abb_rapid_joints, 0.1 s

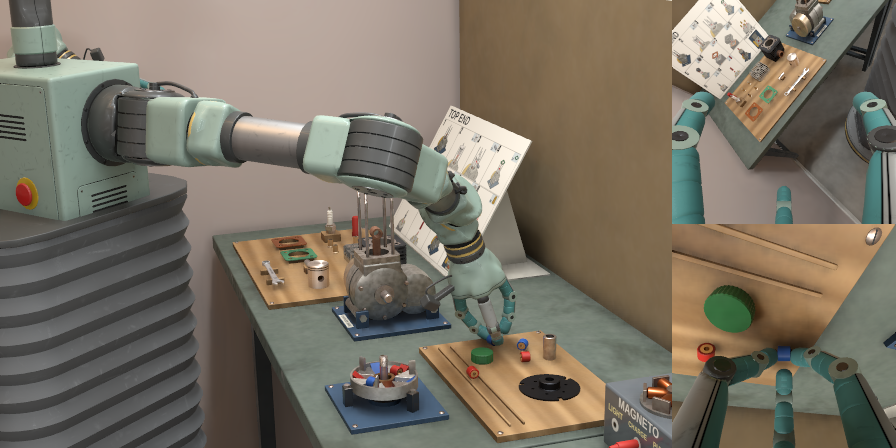R joints 82 89 -109 104 -131 57 156, 398 -574 32, 32 -15 -93, 78 60 18, 16, tips 0 -16 147, 13 8 147, -14 8 146. L joints 41 55 -3 131 -113 110 -131, 397 212 308, 30 -69 -66, -92 -40 0, 142, tips 0 82 147, 71 -41 147, -71 -41 147. Torso joints 371. Base. Camera -1007 -1310 669, 77 57 -28, 59 -81 -4
T_ROB_R: MoveAbsJ [81.6,89.0,-108.8,104.2,-131.0,57.2,155.9], vmax, fine, tool0;
T_ROB_R: g_MoveTo 15.5;
T_ROB_R: Set_thumb [0.0,-15.8,146.6];
T_ROB_R: Set_index [13.3,8.2,147.2];
T_ROB_R: Set_middle [-13.6,8.0,146.4];
T_ROB_L: MoveAbsJ [40.7,54.5,-3.4,130.8,-113.2,109.9,-130.8], vmax, fine, tool0;
T_ROB_L: g_MoveTo 142.1;
T_ROB_L: Set_thumb [0.0,82.0,146.6];
T_ROB_L: Set_index [71.1,-41.1,146.5];
T_ROB_L: Set_middle [-71.1,-41.0,146.5];
Set_torso [371.1];
Set_base [0.0,0.0,0.0];

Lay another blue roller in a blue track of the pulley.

T_ROB_R: g_MoveTo 0.0;
T_ROB_R: Set_thumb [0.0,-12.8,144.5];
T_ROB_R: Set_index [8.6,5.3,144.1];
T_ROB_R: Set_middle [-10.0,6.2,144.4];
Set_base [0.1,0.1,0.0];
